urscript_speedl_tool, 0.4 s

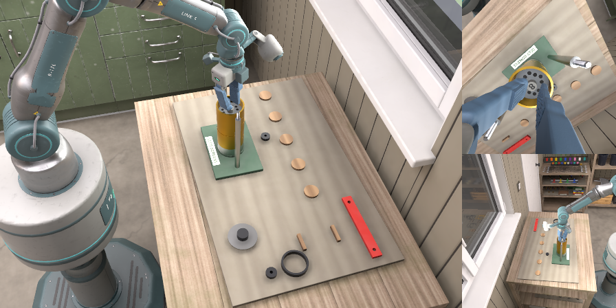R 8 963 1011, 4 100 4, 66 -5 75, 22. Base. Camera 1182, 0 77 64, 100 0 0

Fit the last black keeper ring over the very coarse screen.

speedl(in_tool([-0.036, 0.009, -0.089, 0.00, 0.00, -0.02]), a=5)
rq_move(193)
set_base([0.000, 0.000, 0.000])
